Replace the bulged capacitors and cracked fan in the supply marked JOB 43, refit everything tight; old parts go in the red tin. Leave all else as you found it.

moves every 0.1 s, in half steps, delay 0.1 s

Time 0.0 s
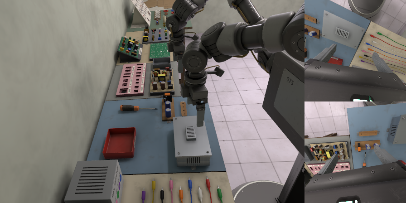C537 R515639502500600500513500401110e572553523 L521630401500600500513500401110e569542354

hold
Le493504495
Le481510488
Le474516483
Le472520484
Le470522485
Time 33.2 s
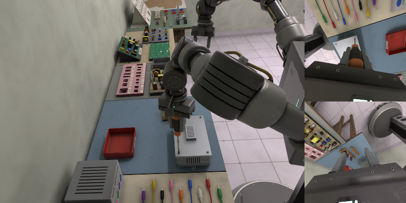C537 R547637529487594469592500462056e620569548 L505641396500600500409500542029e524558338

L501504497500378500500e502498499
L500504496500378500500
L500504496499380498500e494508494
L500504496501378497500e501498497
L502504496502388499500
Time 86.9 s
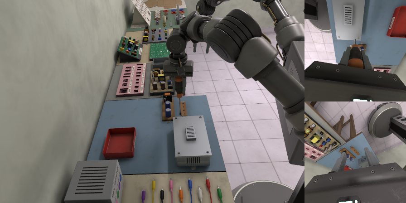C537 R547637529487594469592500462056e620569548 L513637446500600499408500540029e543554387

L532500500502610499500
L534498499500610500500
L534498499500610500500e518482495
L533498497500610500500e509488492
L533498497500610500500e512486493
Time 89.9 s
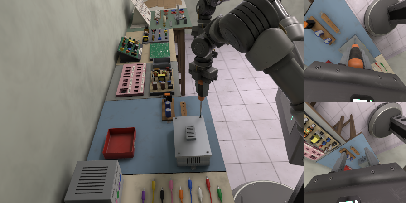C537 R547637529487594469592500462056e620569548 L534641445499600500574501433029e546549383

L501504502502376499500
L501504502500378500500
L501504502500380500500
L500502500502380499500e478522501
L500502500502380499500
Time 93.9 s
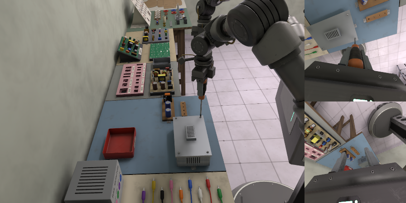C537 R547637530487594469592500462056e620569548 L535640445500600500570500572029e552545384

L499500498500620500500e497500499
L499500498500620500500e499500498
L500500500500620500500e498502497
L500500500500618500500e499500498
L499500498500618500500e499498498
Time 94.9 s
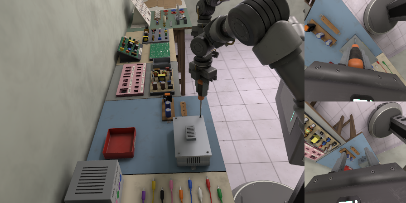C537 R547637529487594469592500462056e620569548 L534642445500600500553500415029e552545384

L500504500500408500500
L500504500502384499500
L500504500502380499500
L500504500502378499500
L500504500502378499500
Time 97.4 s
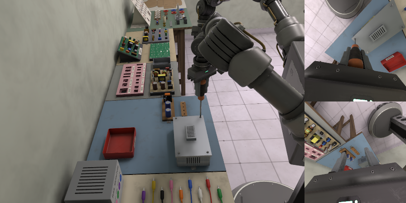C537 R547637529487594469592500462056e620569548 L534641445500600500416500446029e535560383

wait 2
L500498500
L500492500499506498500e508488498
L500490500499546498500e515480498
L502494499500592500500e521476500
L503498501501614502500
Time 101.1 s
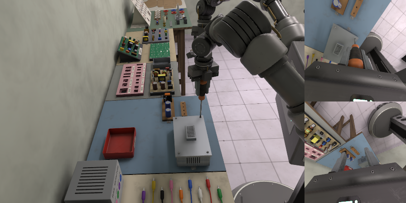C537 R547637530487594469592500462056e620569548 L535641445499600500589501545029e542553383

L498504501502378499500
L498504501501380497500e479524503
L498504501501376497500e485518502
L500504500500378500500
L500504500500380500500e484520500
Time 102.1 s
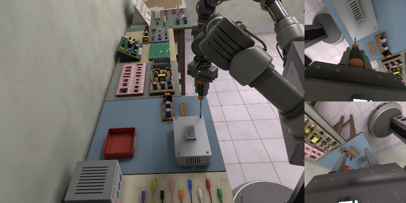C537 R547637529487594469592500462056e620569548 L534641445500600500413500549029e536559383

L499504498500376500500e499502498
L499504498500378500500
L499504498500388500500e495504499
L499504498501426497500e501496497
hold
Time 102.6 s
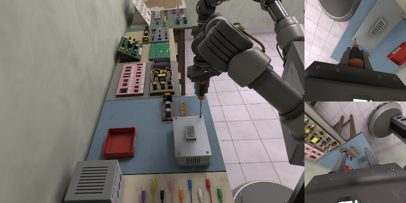C537 R547637529487594469592500462056e620569548 L534641445500600500413500451029e535559383

L502504499500494500500
hold
hold
L500498500
L500492500500506500500
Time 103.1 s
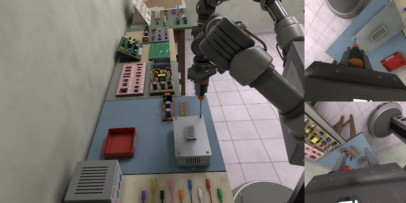C537 R547637529487594469592500462056e620569548 L534641445500600500416500446029e536559383

L500490500500546500500
L502494499500590500500
L503498501500614500500e523474500
L501500502500620500500
L500498500500618500500
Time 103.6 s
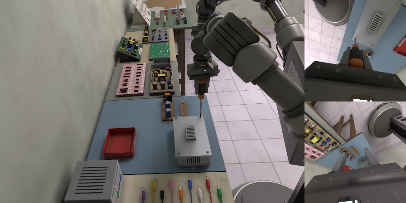C537 R547637529487594469592500462056e620569548 L534640445500600500400500508029e540554383

L500498500500618500500
L500500500500620500500e529476502
L502500499500620500500
L502498499500618500500
L502498499500618500500
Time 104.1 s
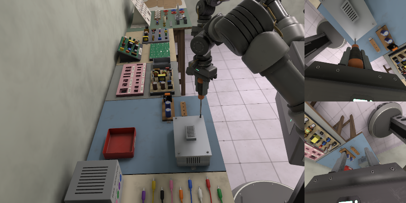C537 R547637529487594469592500462056e620569548 L534640445500600499460501592029e547549384

L502500499500620500500e532478503
L502500499502620499500
L501498497502620499500e515488498
L499498498501618502500e501498497
L499500498501616502500e496500498
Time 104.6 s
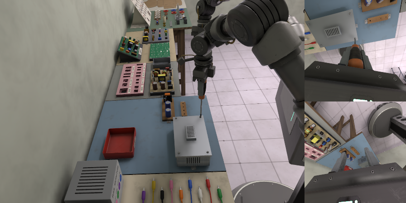C537 R547637530487594469592500462056e620569548 L534640445500600500562500579029e552545384

L499500498500620500500e499498498
L499500498500620500500e499500498
L502500499500618500500e497502499
L502500499500618500500e500500500
L499500498500620500500e500500500
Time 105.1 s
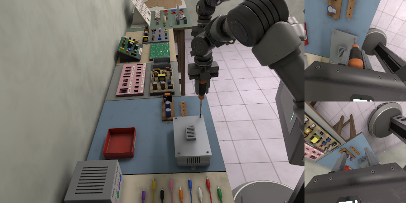C537 R547637529487594469592500462056e620569548 L534640445500600500599500483029e551545383

L499500498500618500500e497502499
L499500498500612500500
L499504498500572500500
L500510500500520500500
L500508500500458500500
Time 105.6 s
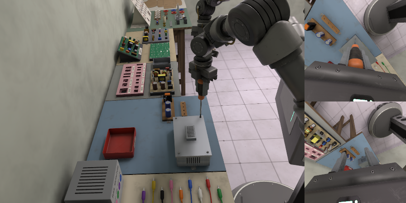C537 R547637529487594469592500462056e620569548 L534641444500600501553500415029e552545384

L500504500500408500500
L500504500500384500500
L500504500502380499500
L500504500502378499500
L500504500502378499500
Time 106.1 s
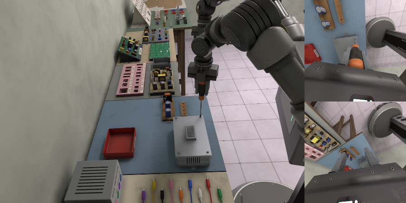C537 R547637529487594469592500462056e620569548 L534641445499600500599501483029e546549383

L500504500500378500500
L500504500500378500500
L500504500500380500500
L498504501502378499500
L497504499501378497500e478524501
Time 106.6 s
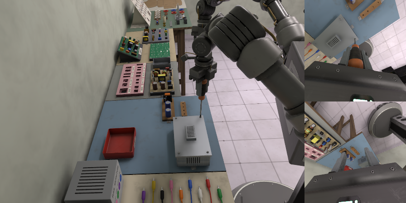C537 R547637529487594469592500462056e620569548 L535641445499600500562501578029e539556383

L497504499501378497500e485518502
L500504500500378500500
L500504500500378500500e486518503
L499504498500378500500e489510502
L499504498502378499500e496504500
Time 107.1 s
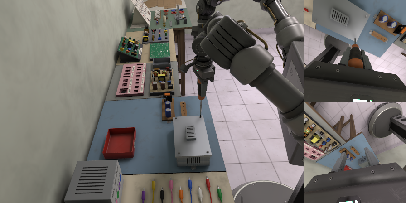C537 R547637529487594469592500462056e620569548 L534641445499600500460500592029e536559383

L499504498499378498500e496506500
L499504498499378498500e500502500
L499504498499376498500e497502499
L499504498500380500500e497502499
L499504498500380500500e491510501
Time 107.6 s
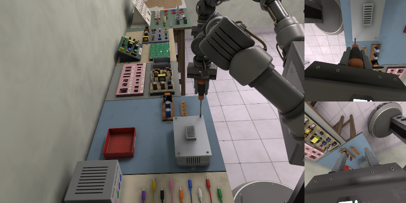C537 R547637529487594469592500462056e620569548 L534641445500600500400500507029e536559383

L499504498500386500500e496504498
L499504498499428498500
L500504500500470500500
hold
L500504500500498500500
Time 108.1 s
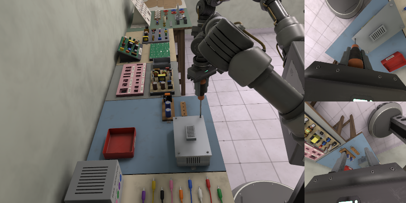C537 R547637529487594469592500462056e620569548 L534641445500600500416500446029e535560383

hold
L500498500
L500492500500506500500e507488496
L500490500500546500500e514480497
L502494499500590500500e520476498
L502498499500614500500
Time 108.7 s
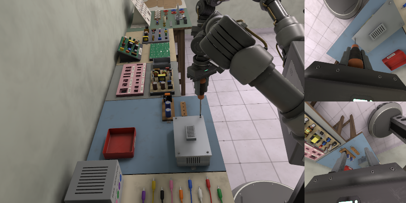C537 R547637529487594469592500462056e620569548 L534640445500600500406500466029e538557383

L502498499500618500500
L500498500500618500500e526476501
L500500500500618500500
L501500502500618500500
L503500501500618500500e527476503
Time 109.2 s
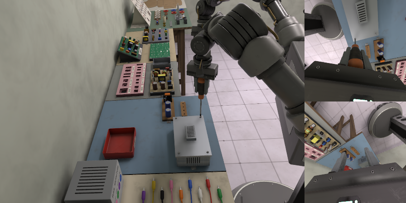C537 R547637529487594469592500462056e620569548 L534640445500600500425500566029e544551383

L502500499500620500500
L501498497500620500500
L501498497500618500500
L500500500500618500500
L500500500500618500500
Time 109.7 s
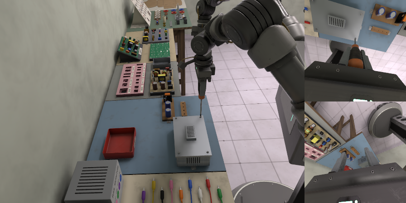C537 R547637529487594469592500462056e620569548 L534640445500600499523501597029e551546384

L502500499502620499500e505496497
L501498497502618499500e496500493
L499500498500618500500e498500497
L499498498500620500500e499500498
L502500499500618500500e496502498
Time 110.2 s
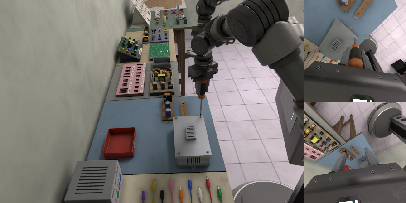C537 R547637529487594469592500462056e620569548 L534640445500600500597500525029e552545384

L499500498500618500500e499500498
L499500498500620500500e500498500
L499498498500620500500e497500499
L500500500500612500500
L500506500500574500500
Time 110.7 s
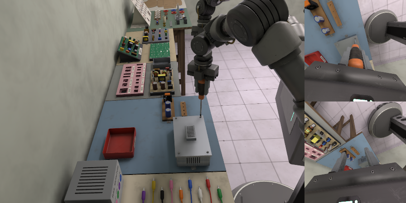C537 R547637529487594469592500462056e620569548 L534640445500600500569500428029e552545383

L500510500500522500500
L500508500500456500500
L502504499500408500500
L500504500502384499500
L500504500502380499500
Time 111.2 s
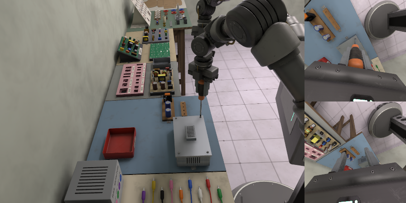C537 R547637529487594469592500462056e620569548 L534641445499600500576501435029e550546384

L500504500502378499500
L500504500502378499500
L500504500502378499500
L500504500500378500500
L500504500499378498500
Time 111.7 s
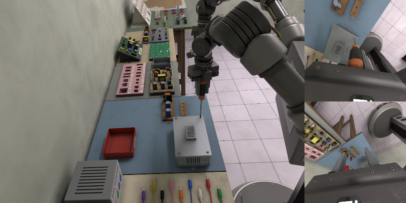C537 R547637529487594469592500462056e620569548 L534641445499600500589501546029e541553383

L498504501501380497500
L499504498502380499500e480522502
L499504498500380500500e487516501
L500504500500376500500
L498504501499378498500e486518503
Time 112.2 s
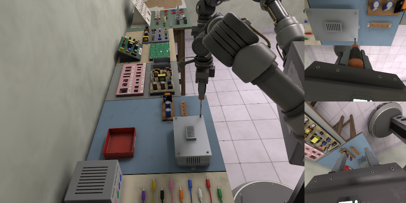C537 R547637529487594469592500462056e620569548 L534641445499600500502500600029e537558383

L497504499499380498500e494508501
L499504498502378499500e497502499
L501504497500380500500e496504498
L499504498500378500500e500502500
L499504498499378498500e496504500
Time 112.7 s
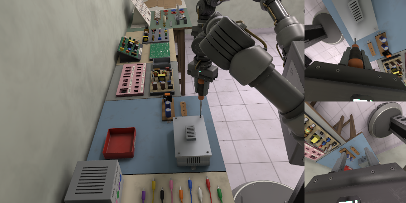C537 R547637529487594469592500462056e620569548 L534641445500600500418500558029e536559383

L499504498499376498500e497502499
L499504498500378500500
L501504497500386500500e497504499
L500504500499428498500
L500504500499470498500
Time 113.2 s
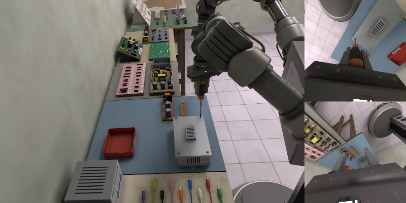C537 R547637529487594469592500462056e620569548 L534641445500600500413500451029e535560383

hold
hold
L502498499
L502492499502506499500e507488496
L500490500502546499500
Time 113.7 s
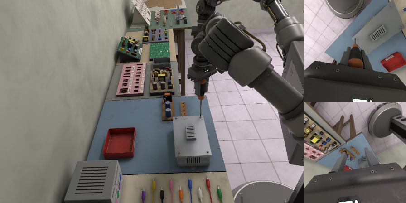C537 R547637529487594469592500462056e620569548 L534641445500600500415500448029e536559383

L500494500500590500500
L502498499500614500500
L503500501500620500500e526474501
L500498500500618500500
L500498500500618500500
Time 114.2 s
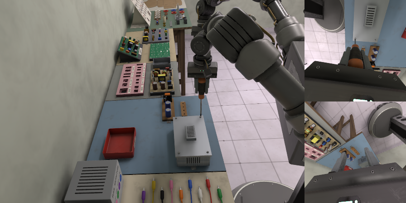C537 R547637529487594469592500462056e620569548 L534640445501600499408501540029e542553383

L502498499501618502500
L502500499501620502500e529476502
L502500499500618500500
L500500500500620500500
L500498500500620500500e530480504
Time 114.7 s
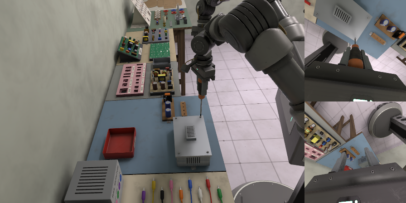C537 R547637529487594469592500462056e620569548 L534640445500600499491501600029e548548383

L501500497500620500500
L501500497500618500500e516488500
L501498497500620500500e501498497
L499498498500618500500e496500498
L499500498500620500500
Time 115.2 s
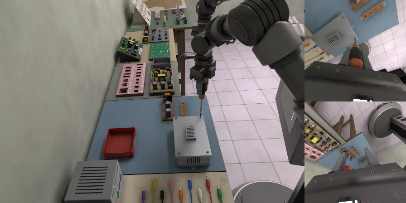C537 R547637529487594469592500462056e620569548 L534640445499600500583501555029e552545384

L500500500500620500500e499500498
L502500499500620500500e493504495
L499500498502620499500
L497500499500618500500e499498498
L499498498500618500500e495502499
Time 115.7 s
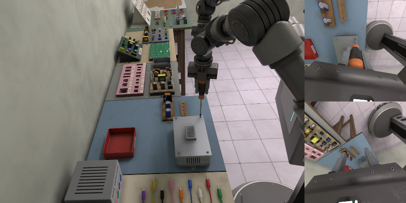C537 R547637529487594469592500462056e620569548 L534640445500600501588501452029e552545383

L500500500500610500500
L500506500500570500500
L502510499500520500500
L502508499500458500500
L500504500500412500500
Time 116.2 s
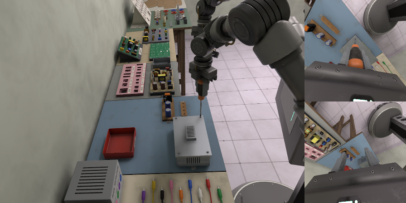C537 R547637529487594469592500462056e620569548 L534641445499600500562501422029e552545384

L500504500502388499500
L500504500502382499500
L500504500502382499500
L500504500502380499500
L500504500499382498500
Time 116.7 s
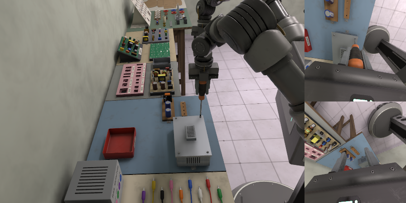C537 R547637529487594469592500462056e620569548 L534641445499600500599501513029e544550382

L500504500499382498500
L500504500500380500500
L500504500500382500500
L499504498502380499500
L499504498502380499500e484518500
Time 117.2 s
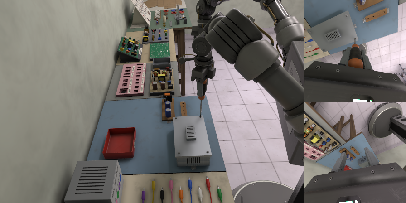C537 R547637529487594469592500462056e620569548 L534641445499600500548501588029e539555383

L497504499501380497500
L498504501499380498500
L500504500499380498500e493510504
L500504500500382500500e500500500
L499504498500382500500e500500500
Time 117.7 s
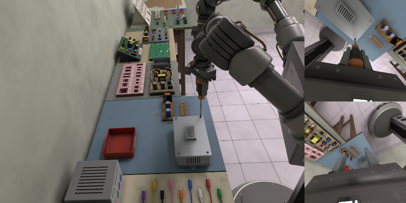C537 R547637529487594469592500462056e620569548 L534641445500600500438500578029e536559383

L499504498500382500500e498500501
L499504498499380498500e496502500
L499504498499390498500e496506500
L499504498500428500500
L500504500500470500500
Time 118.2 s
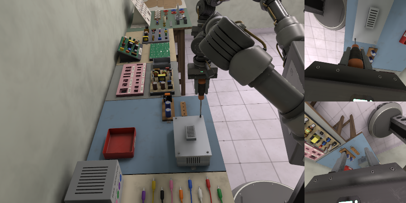C537 R547637529487594469592500462056e620569548 L534641445500600500400500498029e536559383

hold
hold
L500496500
L501488497
L500480493
